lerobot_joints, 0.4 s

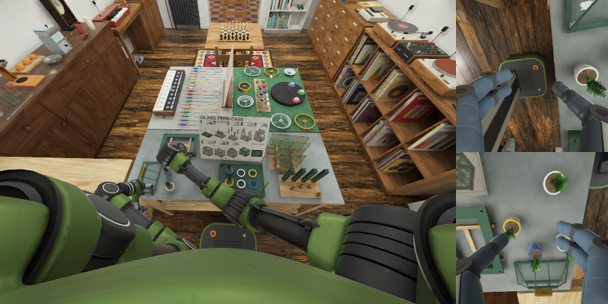R joints -57 30 72 -32 -77 -125, 456 255 171, 1 1 -100, -100 -6 -1, 63, tips 0 -41 145, 12 40 146, -12 40 147. L joints 59 -17 126 34 -101 118, 255 409 145, -14 -6 -99, 96 -26 -12, 55, tips 0 37 145, 12 -36 146, -12 -35 146. Torso joints 746. Base. Camera 100 0 916, 51 3 -86, 5 -100 0
{"right_j1.pos": -57.4, "right_j2.pos": 29.6, "right_j3.pos": 72.2, "right_j4.pos": -32.5, "right_j5.pos": -77.2, "right_j6.pos": -125.4, "right_grip.pos": 50, "right_thumb_x.pos": 0.0, "right_thumb_y.pos": -40.8, "right_thumb_z.pos": 145.2, "right_index_x.pos": 11.5, "right_index_y.pos": 39.7, "right_index_z.pos": 146.4, "right_middle_x.pos": -11.5, "right_middle_y.pos": 39.8, "right_middle_z.pos": 146.5, "left_j1.pos": 58.5, "left_j2.pos": -17.4, "left_j3.pos": 126.3, "left_j4.pos": 33.9, "left_j5.pos": -100.8, "left_j6.pos": 117.6, "left_grip.pos": 44, "left_thumb_x.pos": 0.0, "left_thumb_y.pos": 36.7, "left_thumb_z.pos": 145.1, "left_index_x.pos": 11.5, "left_index_y.pos": -35.6, "left_index_z.pos": 146.4, "left_middle_x.pos": -11.5, "left_middle_y.pos": -35.4, "left_middle_z.pos": 146.2, "t1.pos": 746.1, "forward.pos": 0.0, "left.pos": 0.0, "turn_left.pos": 0.0}

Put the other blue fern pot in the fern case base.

{"right_j1.pos": -57.2, "right_j2.pos": 29.1, "right_j3.pos": 73.1, "right_j4.pos": -32.3, "right_j5.pos": -77.4, "right_j6.pos": -125.7, "right_grip.pos": 51, "right_thumb_x.pos": 0.0, "right_thumb_y.pos": -41.0, "right_thumb_z.pos": 145.2, "right_index_x.pos": 11.5, "right_index_y.pos": 40.0, "right_index_z.pos": 146.5, "right_middle_x.pos": -11.5, "right_middle_y.pos": 40.4, "right_middle_z.pos": 146.5, "left_j1.pos": 58.2, "left_j2.pos": -17.8, "left_j3.pos": 126.8, "left_j4.pos": 33.8, "left_j5.pos": -100.7, "left_j6.pos": 117.8, "left_grip.pos": 44, "left_thumb_x.pos": 0.0, "left_thumb_y.pos": 36.9, "left_thumb_z.pos": 145.1, "left_index_x.pos": 11.5, "left_index_y.pos": -35.5, "left_index_z.pos": 146.5, "left_middle_x.pos": -11.5, "left_middle_y.pos": -35.7, "left_middle_z.pos": 146.2, "t1.pos": 746.1, "forward.pos": 0.8, "left.pos": 91.4, "turn_left.pos": -0.2}
